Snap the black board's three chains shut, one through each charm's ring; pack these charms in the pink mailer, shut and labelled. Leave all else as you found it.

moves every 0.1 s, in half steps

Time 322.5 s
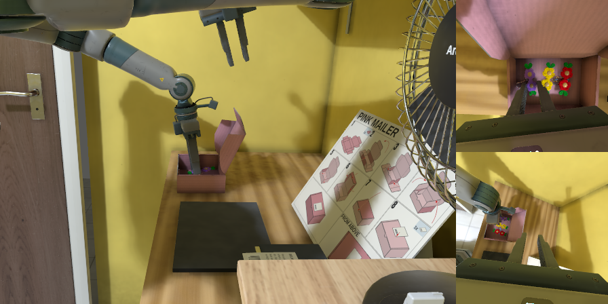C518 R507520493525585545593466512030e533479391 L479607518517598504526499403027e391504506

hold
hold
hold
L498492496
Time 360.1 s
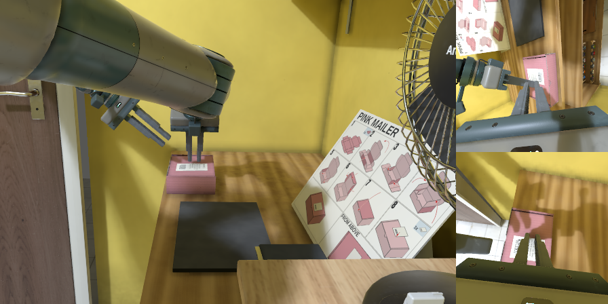C518 R478593508496588547600500508015e488522391 L459578498576564506436577495014e342481480

R454514491
R475528494
R491526495
R499510497
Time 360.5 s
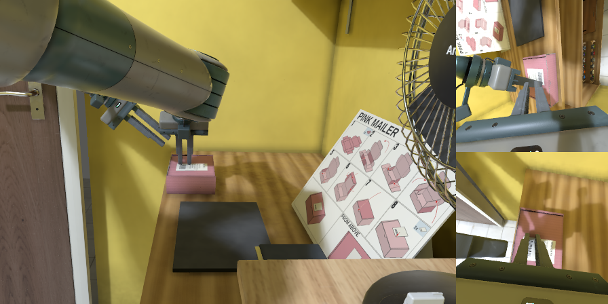C518 R471595507497588547600499508015e486524391 L459578498576564506436577495014e342481480

R499494495
R501480491
R501476475
R504482463
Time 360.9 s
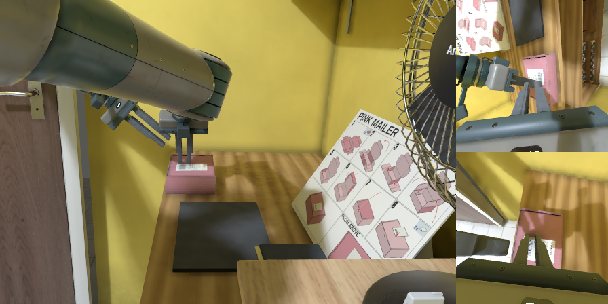C518 R471594507497588547600500508015e488523391 L459578498576564506436577495014e342481480

R504506463
R501524475
R500526488
R499512495
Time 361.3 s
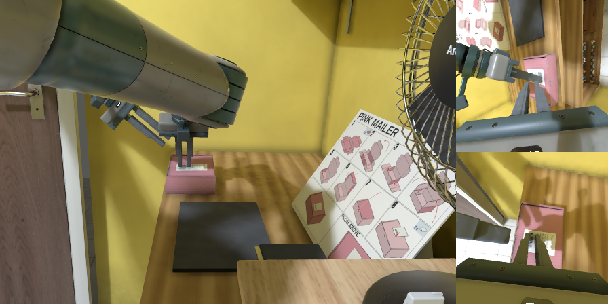C518 R472595502496588547600500508015e493525387 L459577498576564506436577495014e342481480

R500494496
R500480493
R502476478
R502482462
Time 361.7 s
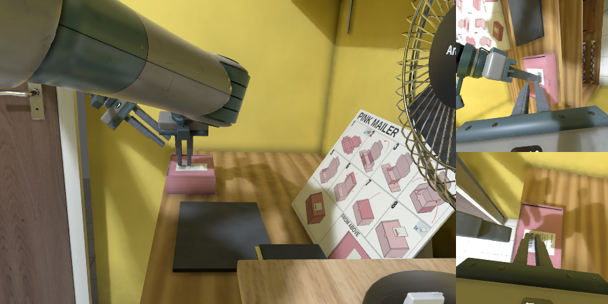C518 R472594501497588547600500508015e495524387 L459578498576564506436576495014e342481480

R502506462
R501524475
R499526490
R499512497
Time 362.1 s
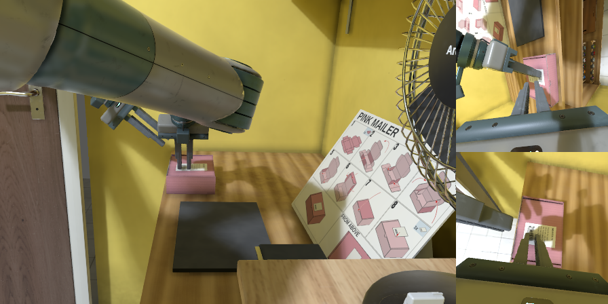C518 R472595497497588547600500508015e499526384 L459577498576564506436577495014e342481480

R500490496
R500468496
R499428497
R499390497
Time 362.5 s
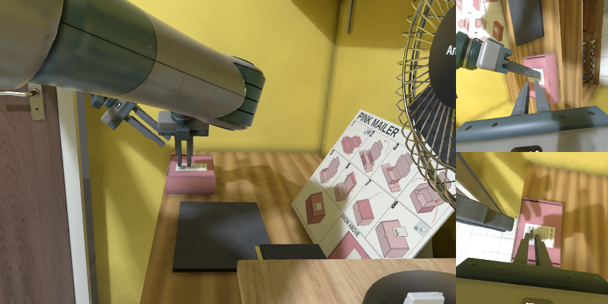C518 R472591497497588547600500508015e500523384 L459578498576564506436576495014e342481480

R499368497
R499372495
R500408496
R500452496
